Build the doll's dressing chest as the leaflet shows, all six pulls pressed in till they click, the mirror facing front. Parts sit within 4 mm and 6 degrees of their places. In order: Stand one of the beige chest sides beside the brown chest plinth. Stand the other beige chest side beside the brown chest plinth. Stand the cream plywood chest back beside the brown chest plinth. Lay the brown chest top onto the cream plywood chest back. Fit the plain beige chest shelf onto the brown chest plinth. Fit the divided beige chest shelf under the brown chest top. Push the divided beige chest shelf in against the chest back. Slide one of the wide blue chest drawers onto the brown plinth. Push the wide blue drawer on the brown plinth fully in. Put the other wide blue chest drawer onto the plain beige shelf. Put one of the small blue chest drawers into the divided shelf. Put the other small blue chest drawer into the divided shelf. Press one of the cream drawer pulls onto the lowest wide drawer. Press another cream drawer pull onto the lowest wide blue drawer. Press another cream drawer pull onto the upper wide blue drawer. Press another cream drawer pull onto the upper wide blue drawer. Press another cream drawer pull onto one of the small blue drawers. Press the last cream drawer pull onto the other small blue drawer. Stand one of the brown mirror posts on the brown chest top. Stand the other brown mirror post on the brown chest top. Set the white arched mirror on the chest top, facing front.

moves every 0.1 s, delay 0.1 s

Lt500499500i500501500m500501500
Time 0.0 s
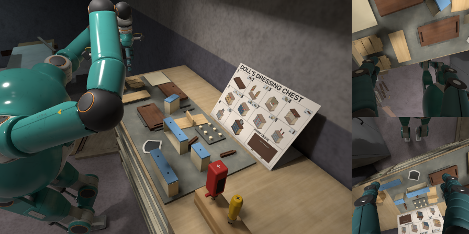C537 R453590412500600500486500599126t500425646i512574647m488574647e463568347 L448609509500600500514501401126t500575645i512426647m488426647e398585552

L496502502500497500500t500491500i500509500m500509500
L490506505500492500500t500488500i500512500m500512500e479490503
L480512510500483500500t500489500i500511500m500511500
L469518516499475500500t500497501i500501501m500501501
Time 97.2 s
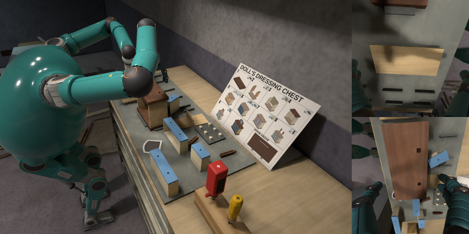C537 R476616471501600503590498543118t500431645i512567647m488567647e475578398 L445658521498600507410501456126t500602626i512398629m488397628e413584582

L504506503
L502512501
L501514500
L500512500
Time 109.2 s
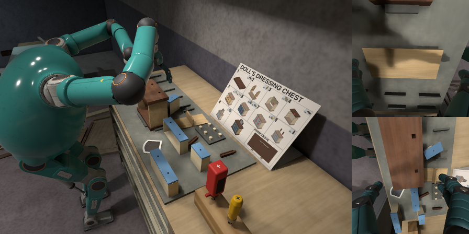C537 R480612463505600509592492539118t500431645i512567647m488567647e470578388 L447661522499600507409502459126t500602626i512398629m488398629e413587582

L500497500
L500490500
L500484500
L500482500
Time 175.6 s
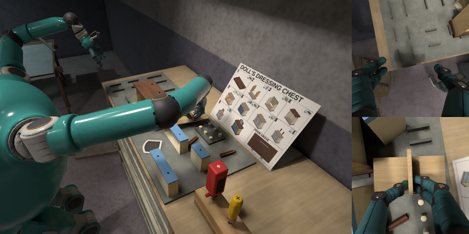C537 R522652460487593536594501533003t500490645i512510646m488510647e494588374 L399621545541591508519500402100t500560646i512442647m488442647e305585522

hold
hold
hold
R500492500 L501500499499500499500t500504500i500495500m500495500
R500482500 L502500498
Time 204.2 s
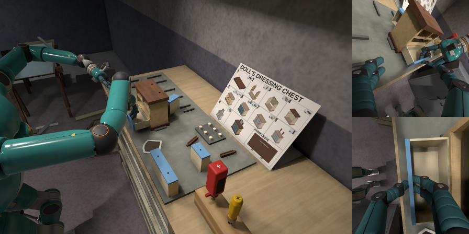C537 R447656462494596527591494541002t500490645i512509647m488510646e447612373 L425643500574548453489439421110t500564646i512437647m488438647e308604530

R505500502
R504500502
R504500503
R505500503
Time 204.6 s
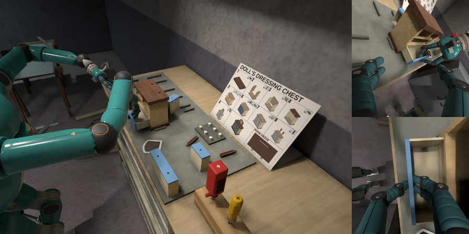C537 R449656463494596527591494541002t500490645i512509647m488510646e447612374 L425643500574548453489439421110t500564646i512437647m488438647e308604530

R505500502
R505500502
R504500502
hold
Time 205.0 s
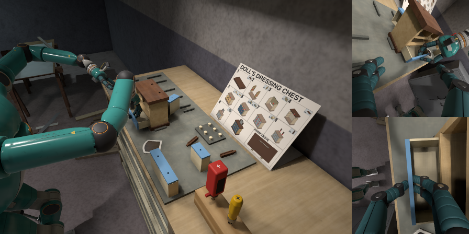C537 R451656464494596527591494541002t500490645i512509647m488510646e446612375 L425643500574548453489439421110t500564646i512437647m488438647e308604530

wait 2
Rt500509496i500492496m500492497
Rt500501500i500499500m500499500
Rt500499500i500501500m500502500
Rt500497500i500502500m500503500
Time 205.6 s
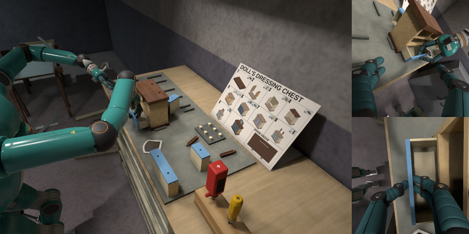C537 R451656465494596527591494541005t500489645i512510647m488511647e446612375 L425643500574548453489439421110t500564646i512437647m488438647e308604530

Rt500497499i500503499m500503499
Rt500492500i500509500m500507500
Rt500490500i500510500m500509500
Rm500508500
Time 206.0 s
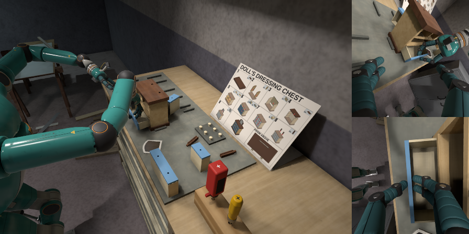C537 R451656464494596527591494541016t500483645i512516647m488515647e446612375 L425643500574548453489439421110t500564646i512437647m488438647e308604530

hold
hold
R499496500
R499490499
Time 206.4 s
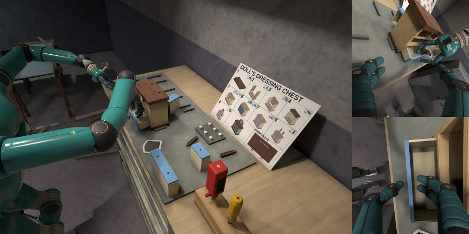C537 R451656464494596527591494541028t500477645i512522647m488522646e446611375 L425643500574548453489439421110t500564646i512437647m488438647e308604530

R497482498500500499500t500504500i500495500m500495500
R495476498501500497500e503485496
R493480498505500491500t500504500i500495500
R490493497509500482500t500504500i500495500m500495500
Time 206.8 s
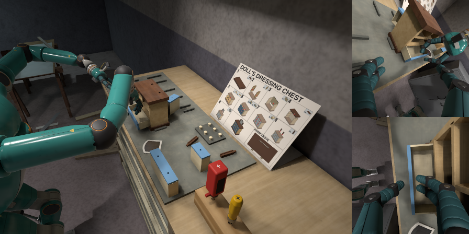C537 R449648464498596529591490541021t500480645i512518647m488518646e448607373 L425643500574548453489439421110t500564646i512437647m488438647e308604530

R488503497512500475500t500504500i500495500m500495500
R487506497513500473500t500504500i500495500m500495500
R486507497513500473500t500504500i500495500m500495500
R486508498513500473500t500504500m500496500
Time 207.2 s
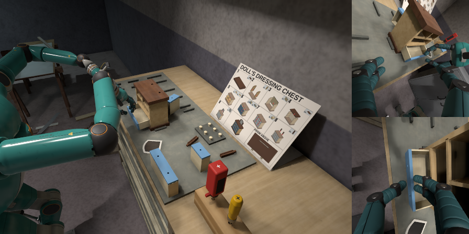C537 R445649463531584545580451535011t500485645i512513647m488513647e450609366 L425642500574547453489439421110t500564646i512437647m488438647e308604530

R488508498513500473500t500504500
R489508499513499474500t500504499i500496499m500497499e497516504
R493512500511499480500t500502500i500499500m500499500e496516505
R500516502507500488500t500504499i500496499m500496499
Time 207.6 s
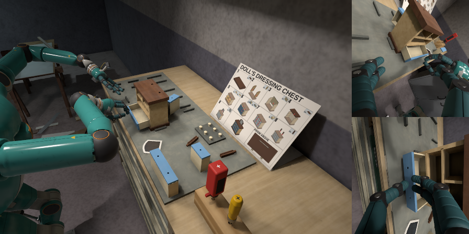C537 R441652462558557558555420523003t500489645i512509647m488509646e449615367 L425642500574547453489439421110t500564646i512437647m488438647e308604530

R505518503503500494500t500500501i500501500m500501501
R506516504
R504512502
Rm500501500
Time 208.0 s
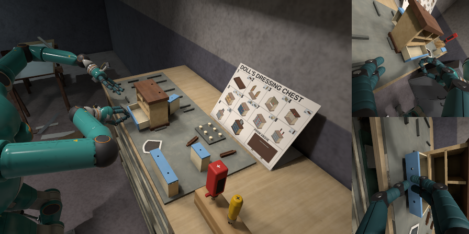C537 R443659464563549560548415519002t500490645i512509646m488509647e448621367 L425643500574548453489439421110t500564646i512437647m488438647e308604530

hold
hold
R502500501
R504500502
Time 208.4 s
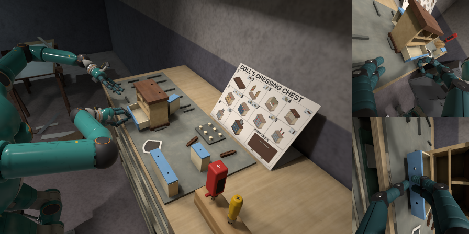C537 R443660464563549560548415520003t500490646i512509647m488510647e448621367 L425643500574547453489439421110t500564646i512437647m488438647e308604530

R505500502
R505499502
R505499502
R505499503
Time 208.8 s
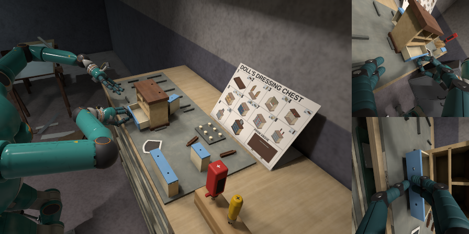C537 R445659465563549560548415520003t500490646i512509647m488509647e448621367 L425643500574548453489439421110t500564646i512437647m488438647e308604530

R505500503
R506500503
R506500502e500496501
R505500502
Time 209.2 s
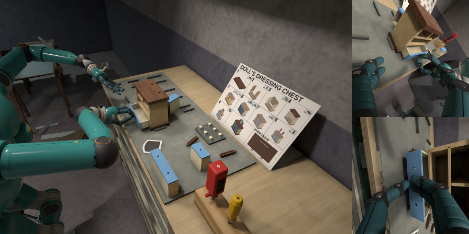C537 R448659466563549560548415519003t500490646i512509647m488509647e448620367 L425642500574547453489439421110t500564646i512437647m488438647e308604530

R504499503
R505500503
R505500503
R505500502
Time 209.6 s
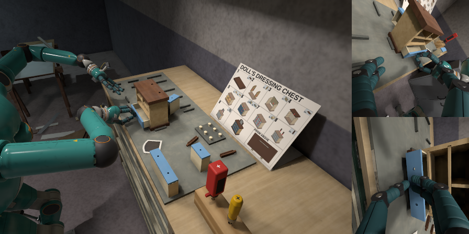C537 R450659467563549560548415520003t500490646i512509647m488509647e448619367 L425643500574548453489439421110t500564646i512437647m488438647e308604530

R505499502
R506499502
R505499503
R505500503
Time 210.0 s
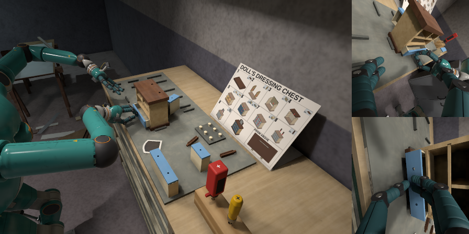C537 R452659468563549560548415519003t500490646i512509647m488509647e448619366 L425643500574548453489439421110t500564646i512437647m488438647e308604530

R505500503
R505500502
R505500502
R505500503
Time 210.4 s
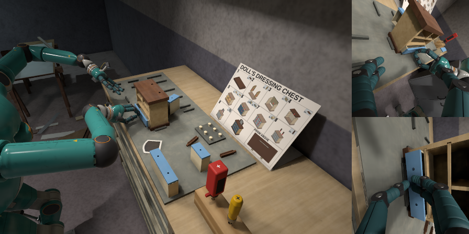C537 R454659469563549560548415519003t500490646i512509647m488509647e448619366 L425643500574548453489439421110t500564646i512437647m488438647e308604530

R505500503
R505499502
R505499502
R505500503e500496502
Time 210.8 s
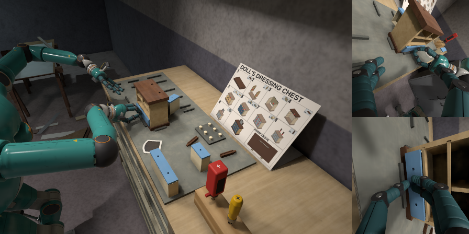C537 R456659470563549560548415519003t500490646i512509647m488509647e448619367 L425643500574548453489439421110t500564646i512437647m488438647e308604530

R504500502
R502500501
hold
hold
